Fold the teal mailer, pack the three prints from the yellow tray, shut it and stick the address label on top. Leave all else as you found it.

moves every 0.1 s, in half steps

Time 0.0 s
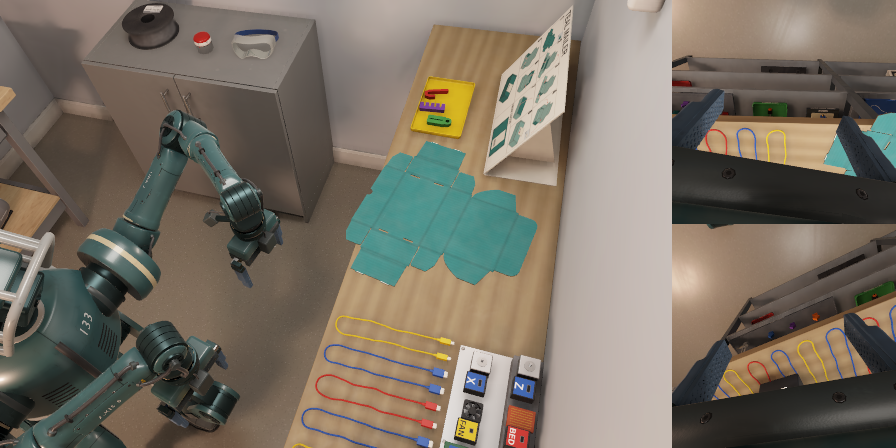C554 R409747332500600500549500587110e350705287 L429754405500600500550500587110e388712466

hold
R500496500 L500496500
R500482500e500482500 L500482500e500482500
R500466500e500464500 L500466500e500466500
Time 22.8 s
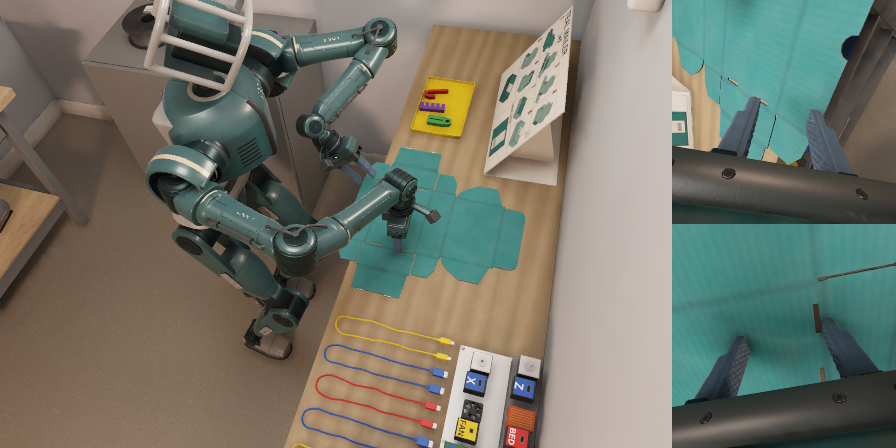C554 R507800448501600500473500404071e451732398 L486789490561577480427564523046e501726555

L486522493
L474544489e502530455
L482558490502500501500
L500558490
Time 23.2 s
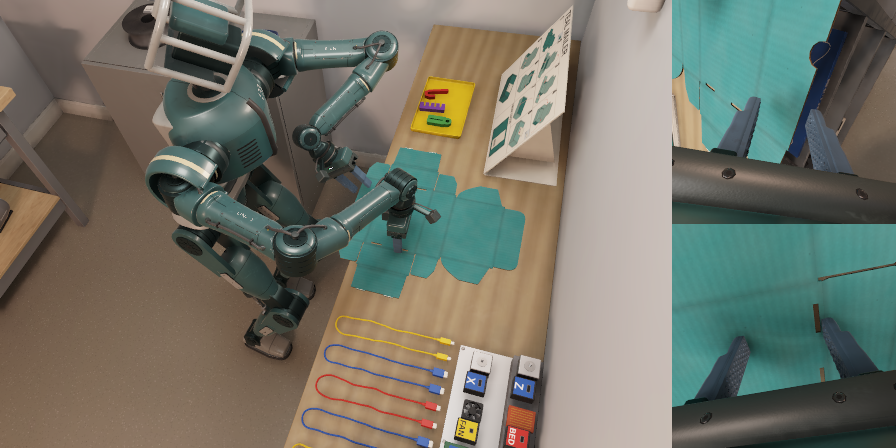C554 R507800448501600500473500404071e451733398 L483798488561577480427564524046e501731549

L520538489
L530510489500500500495
L520492492
L507484497500500500489
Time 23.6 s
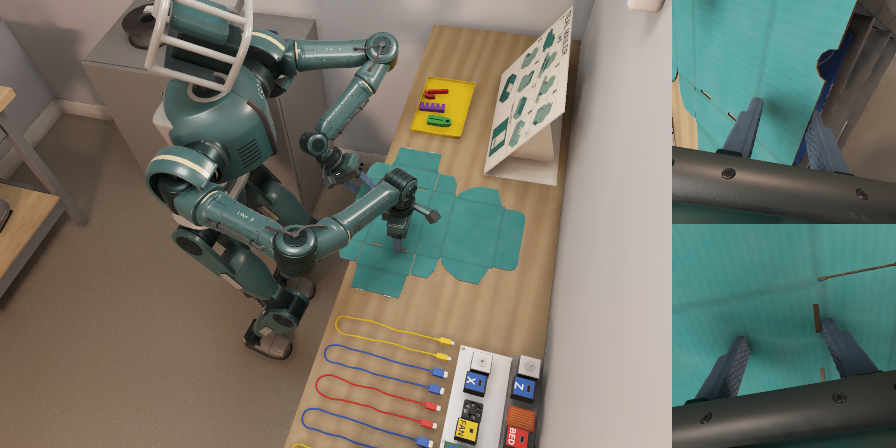C554 R507800448501600500473500404071e451733398 L486800486561577480427564524037e501733549

L502482497501500503500
L505482496501500503488
L508482496501500506500
L513482495502500508490
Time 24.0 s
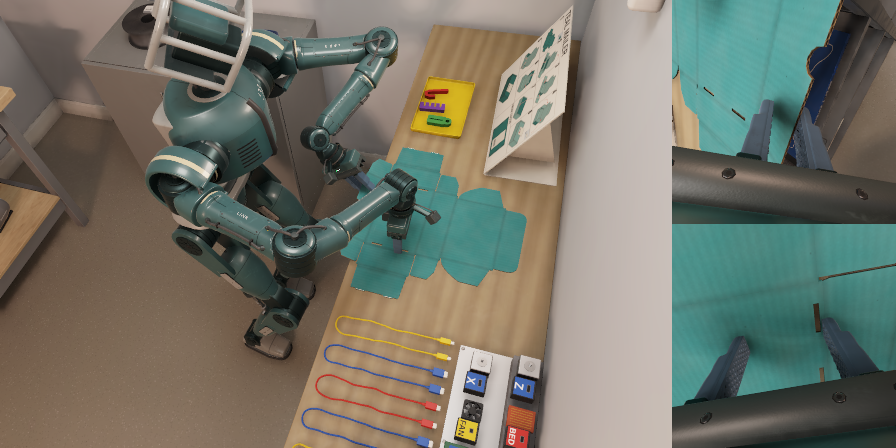C554 R507800447501600500472500404072e451733398 L487797486558580481424560525017e501730551

L517484493503500509500
L518484491502498511486
L517484490502498511500
L515492493502500511500e498484513
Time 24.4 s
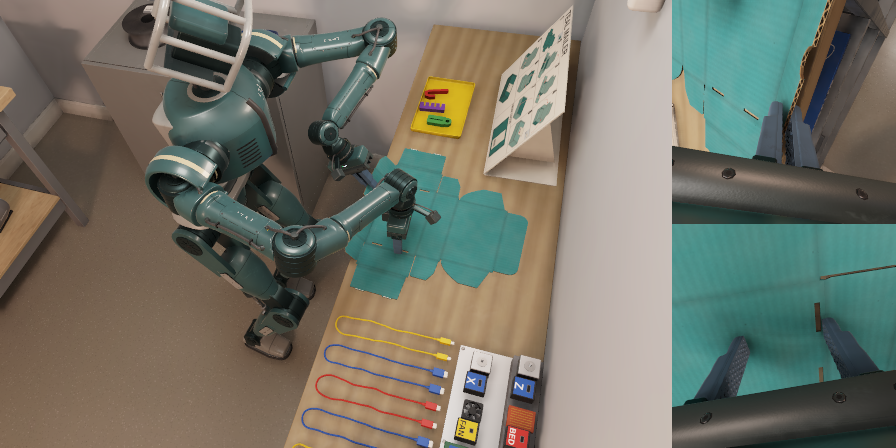C554 R507800447501600499473500404072e451733398 L490792485553583483421555527004e501726555

Le498490506
hold
hold
R495490497
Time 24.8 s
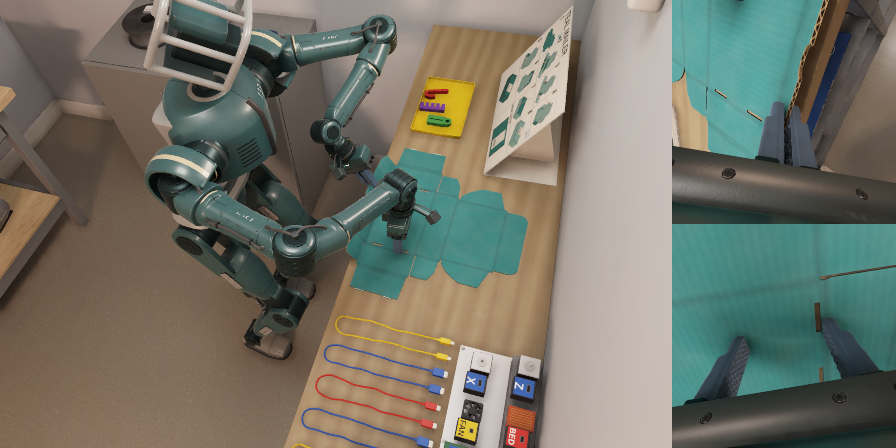C554 R507800447501600500473500404072e451732398 L491792485552584483421555528003e501724555

R495466489504500501470 L500508500502496508500
R508452464516502494500 L504506498507496525500
R515454440531504490500 L508502498512498542500
R520460426537506489500 L512500496516498555500
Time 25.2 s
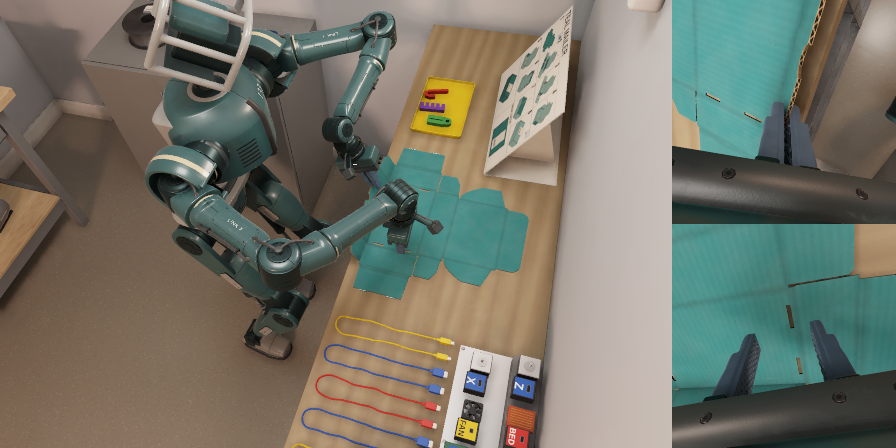C554 R509791437506599516471516406045e445731389 L493791484536593490412537531003e500722557

R521462427538508487500 L515500496519498564500
R523466431542506485500 L518502495523498569500
R522476433545506485500 L519502494522498571500
R522492440549504482500 L517504493521498568500
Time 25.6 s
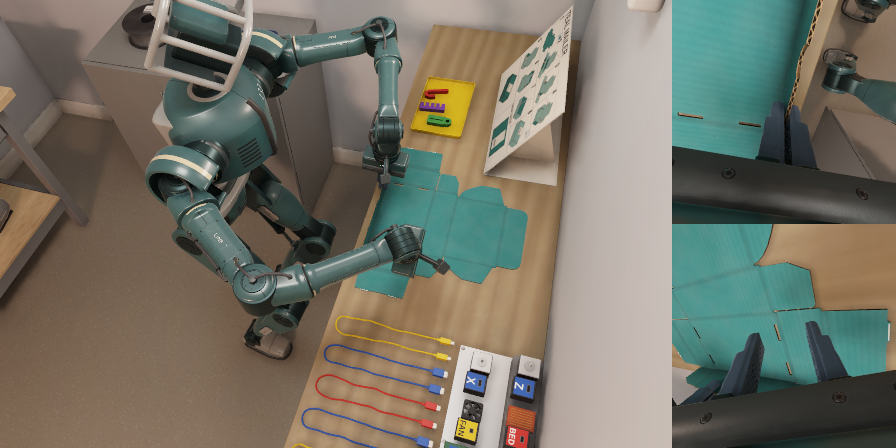C554 R514784422517587546471549418042e433736379 L497790483487599507406485531003e501725555

R522504450552502480500 L517504493520498562500
R522514457552500480500 L513504495516500547500
R521522463550500481500 L507504497510500528500
R517534483537500485500 L498496503496500499500
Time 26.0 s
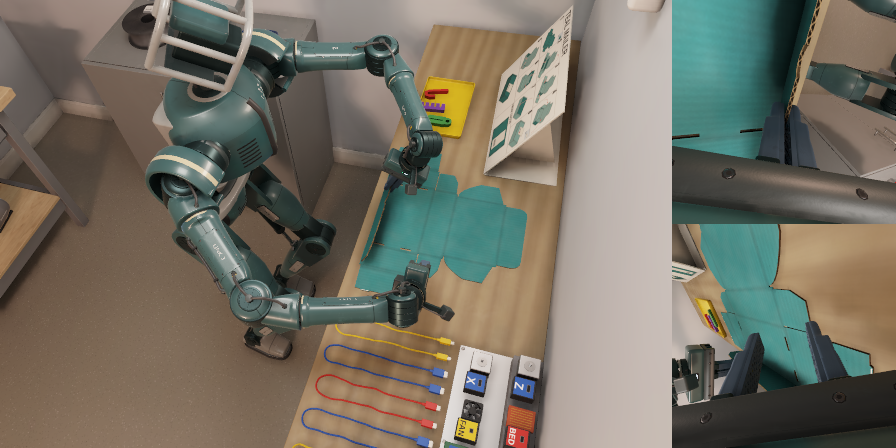C554 R519788413528560575479580444042e428748378 L500791481460590516414457528002e501731545

R512542496524498490500 L490486508484498474500
R508526503512498494500 L488480511475498463500
R504510505 L489480509475498466500
R508500520 L492488504485498480500
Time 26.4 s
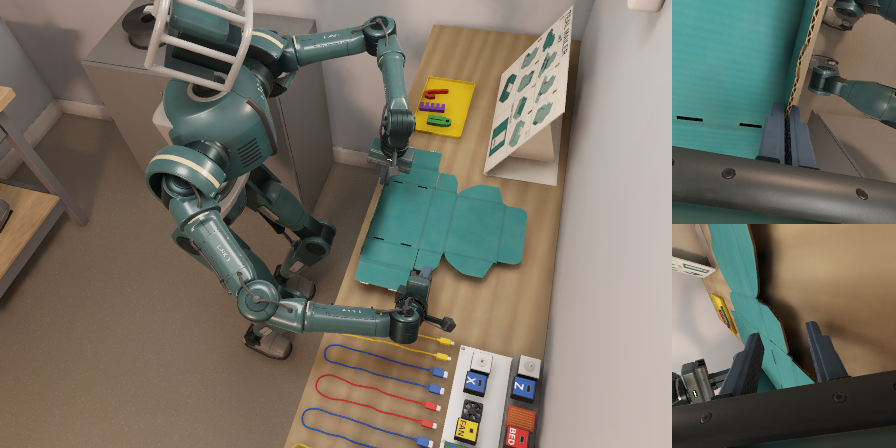C554 R520792415530553580483585450042e430754381 L497787484484599500406485532002e501726558

R514502539
R523502558
R528500573
R530500576
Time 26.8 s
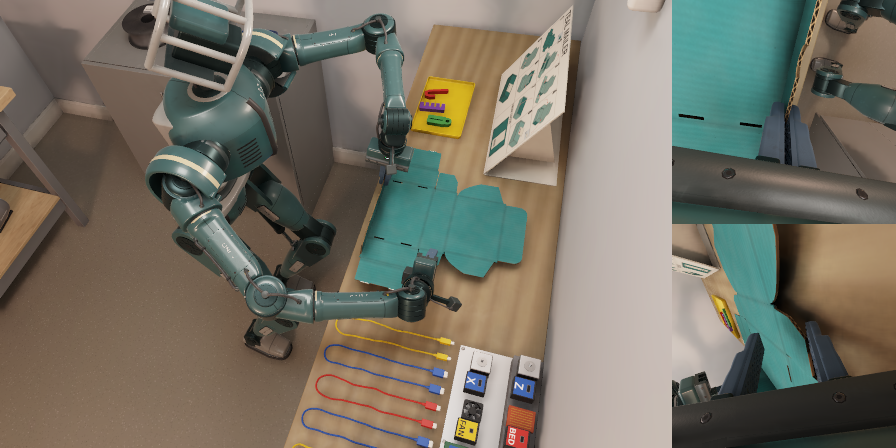C554 R524793426529553580483585450042e433755384 L497787483485599499406486532002e500725559

R526500571 L497502501498502496500
R515498545 L492510502494502477500
R506498516 L484518501489500453500
L481520504487498442500
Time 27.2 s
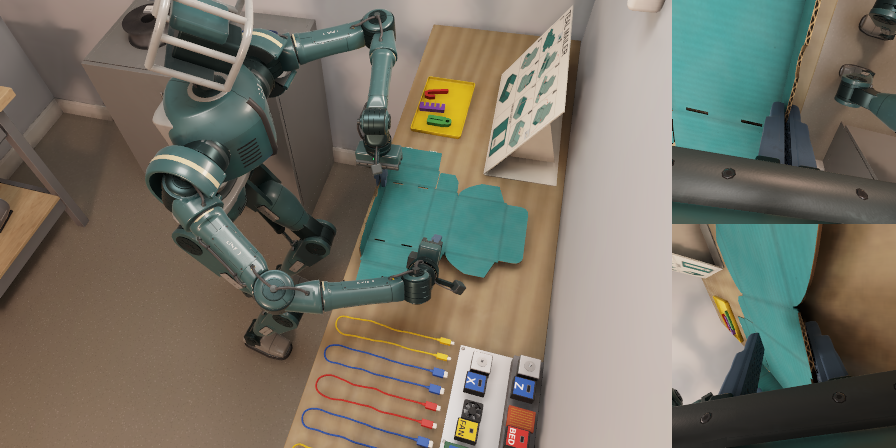C554 R528792436529553580483585450042e437755387 L495789484510599493406512531002e500724562

L481520504487500442500
L481524504487500445500
L481526504486500449516e504508459
R501502498 L486520503492500470500e505510472
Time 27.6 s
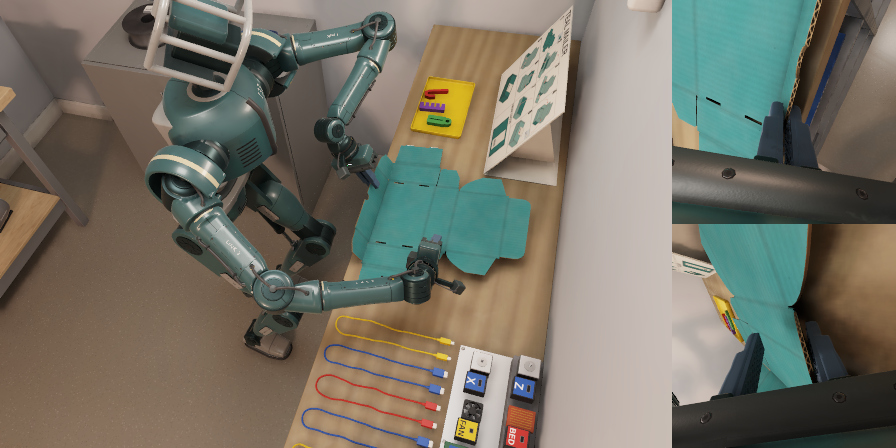C554 R528792436529553580483585450042e437755387 L490792485550585484419552527009e501722556

hold
hold
L499494502501500503505
L485460504
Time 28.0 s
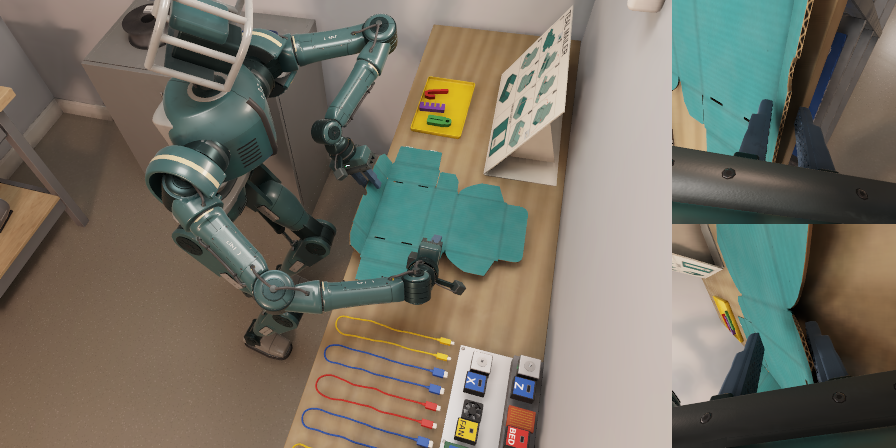C554 R528793436529553580483585450042e437755387 L490792485550585484419553526024e501723555

L474426506501500503505
L490424493506502516500
L520438475513502534500
L547458460516502547500
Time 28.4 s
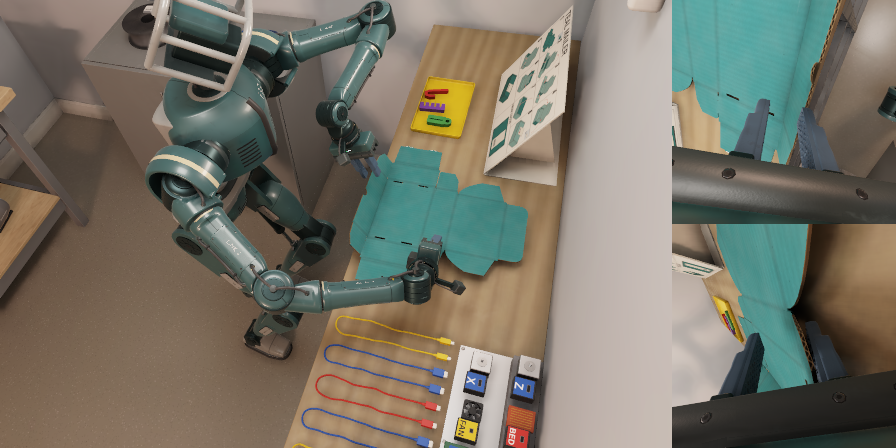C554 R528793436529553580483585450042e437755387 L491776482535593489412536530029e499715558

L560482452516504550531
L555526453512504542500
L544568457510502531500
L537592465507500522500
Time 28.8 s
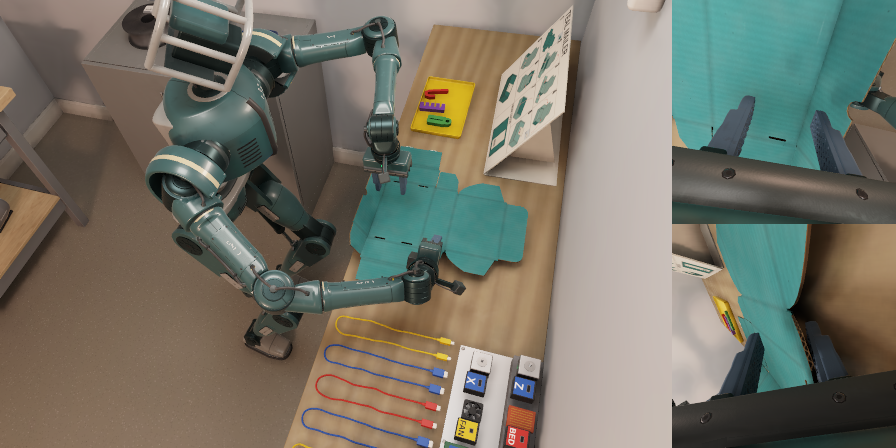C554 R528793436529553580483585450042e437755387 L502784472505600498406506534059e501721550

L530596470506500516500
L519576484
L505550496502500501500
L499538502
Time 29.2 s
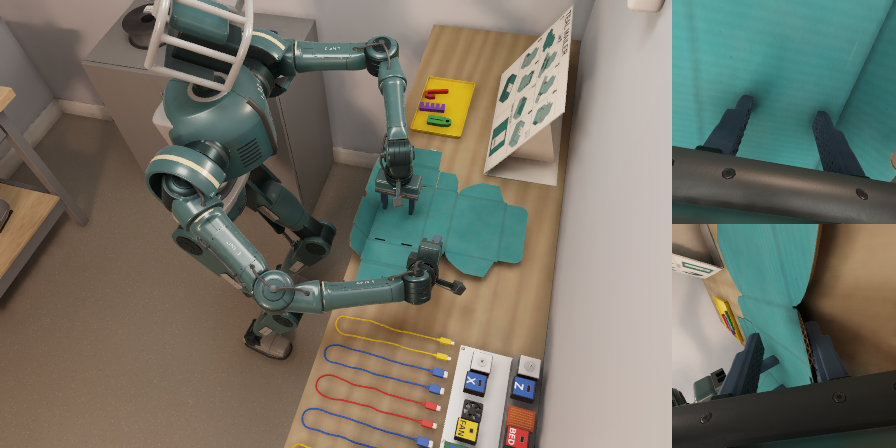C554 R528793436529553579483585450042e437755387 L505798468499600500406499534059e501730543

L499534502
L499528502
hold
hold
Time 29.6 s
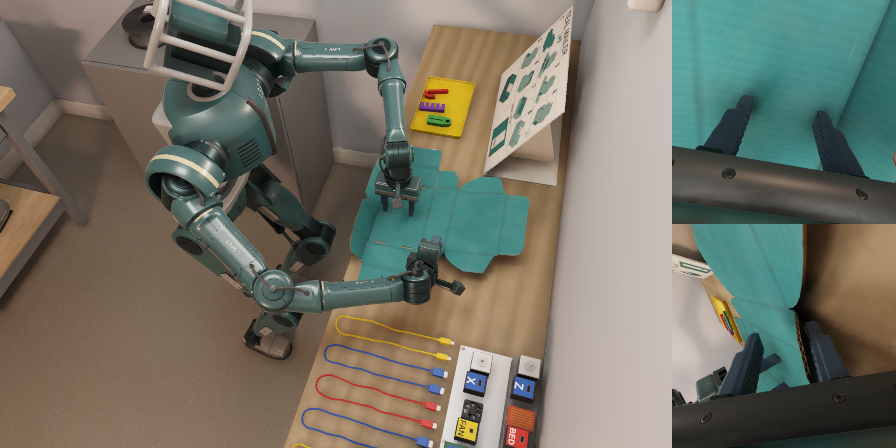C554 R528793436529554579483584449043e437755387 L505800468500600500406500534059e501731543

hold
hold
hold
hold
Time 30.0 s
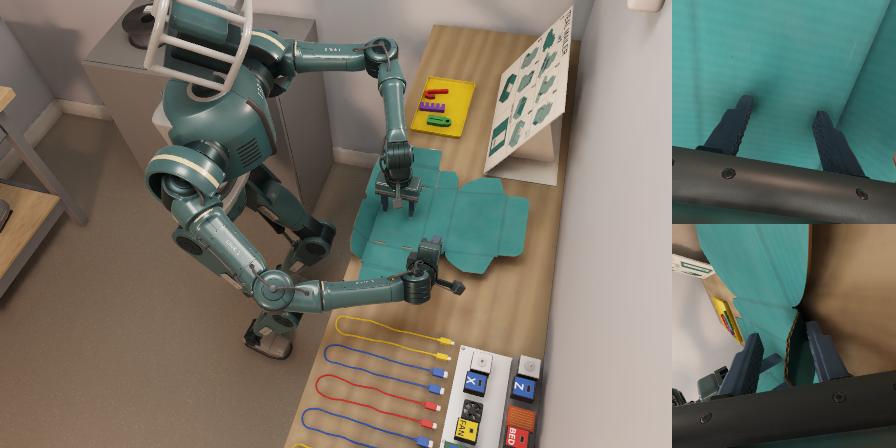C554 R528793436529553579483585449043e437755387 L506800468500600500406500533059e501732543

R502498501502500501500
hold
hold
R500502500
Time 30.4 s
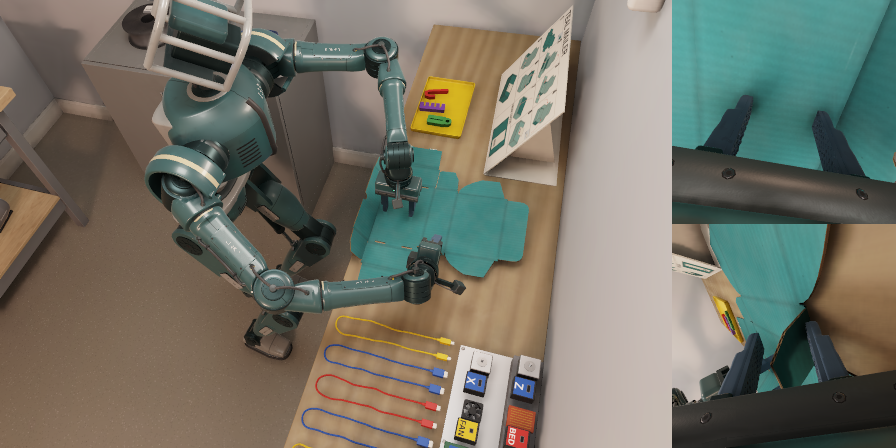C554 R528792436529553579483585450042e437755387 L506800468500600500406500533059e501732543

hold
R498506499495494497495 L499524502
R495514497481480489500 L499526502
R495518497470472487486 L499528502
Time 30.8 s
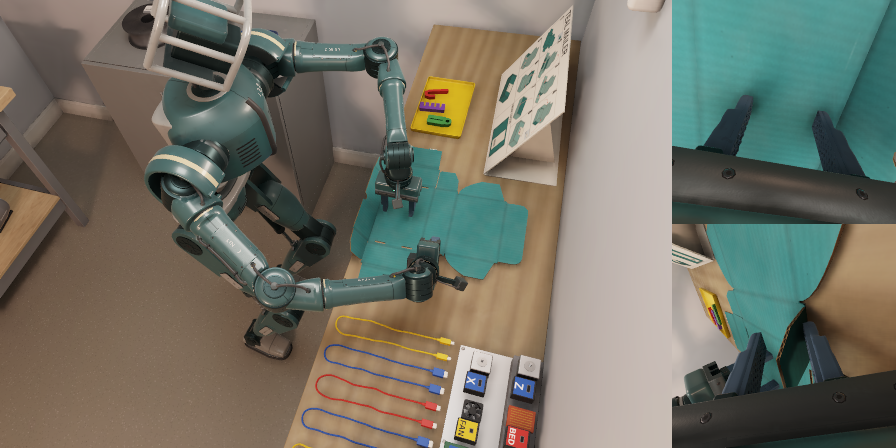C554 R527793435526557578490582443038e438754388 L506800468500600500406500533059e501732543

R497520493472482495500
R502514494481492499483
R501508496490490493500
R502500501500484483500
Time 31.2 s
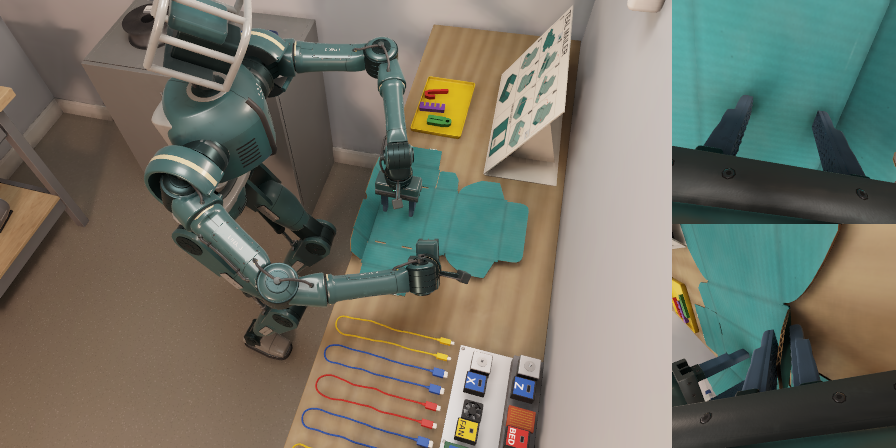C554 R526796433522568570503572430014e440751389 L506800468500600500406500533059e501732543

R502492504509478470500
R503488509515474461500
R503488517514472459500
R502490526508474460500
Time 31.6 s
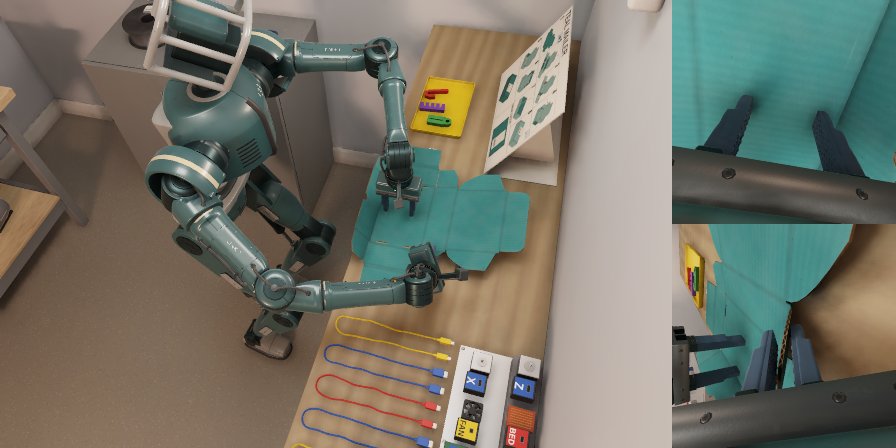C554 R526795433525556579534571438015e438756388 L506800469500600500405500532059e501732543

R499490533501474464500
R495492538497474466510
R492494543496472468505
R492500536497476473500
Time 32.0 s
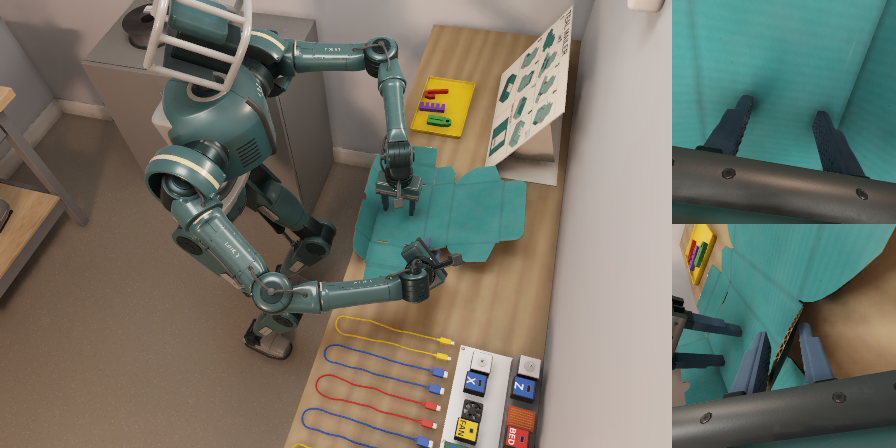C554 R526793437527555579559556441025e436758388 L506800469500600501405500532059e501732543

R493502532500484486500
R495502528
hold
R496502527506492502495
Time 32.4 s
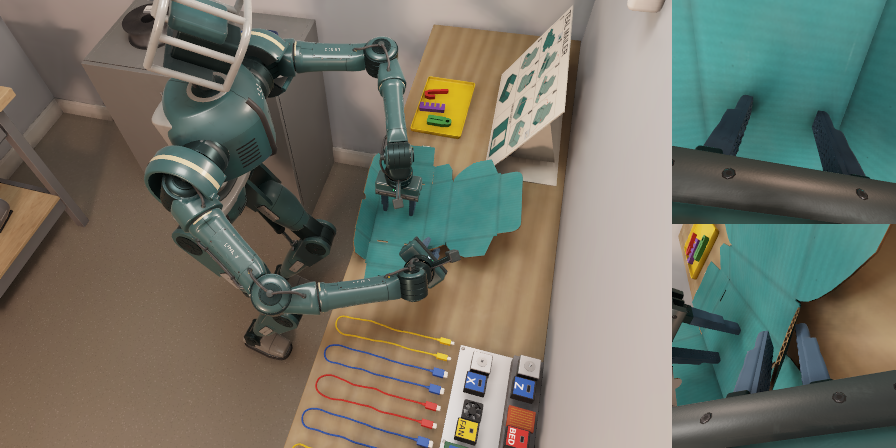C554 R525793437528555579562553442023e435758387 L506800469500600501405500532059e501732543

hold
hold
R496500517499500526500
R495498507494510551490
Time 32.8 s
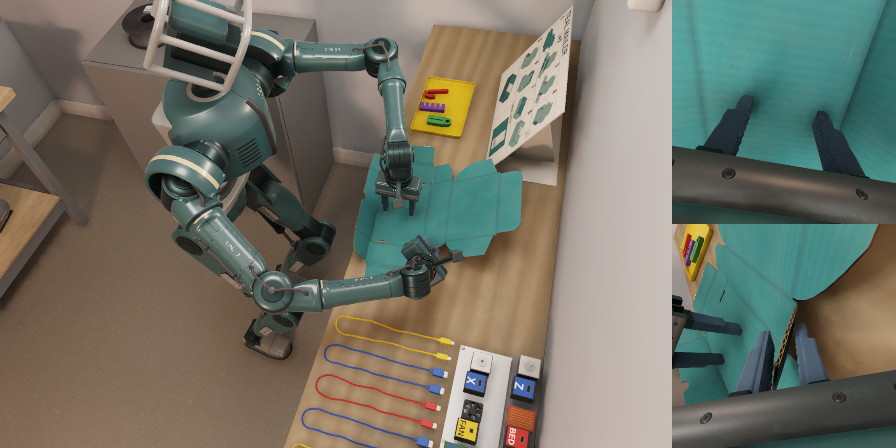C554 R525793437523560577552559438018e437756388 L506800469500600501405500532059e501731543

R498496499491518566500
R499496497491518566493
R501500491497508537493
R500500493505498503500
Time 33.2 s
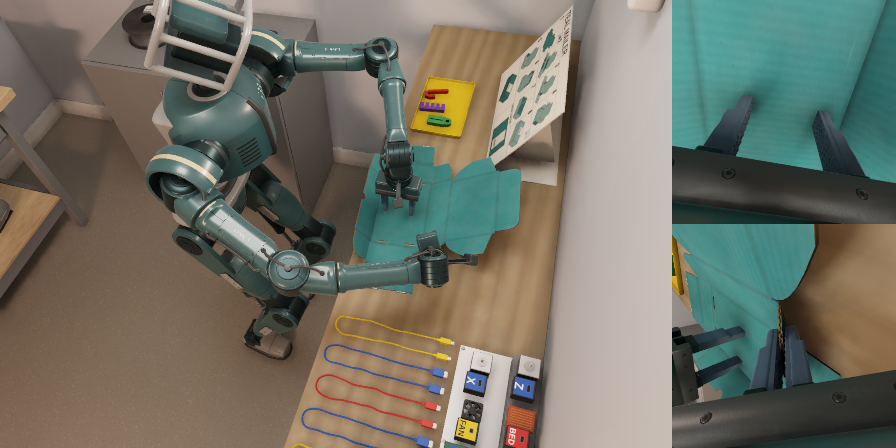C554 R525793436508570571524568431005e446749394 L506800469500600500405500532059e501732543

hold
R499498497503498495500
R498496499506494487500
R497496498510490475500
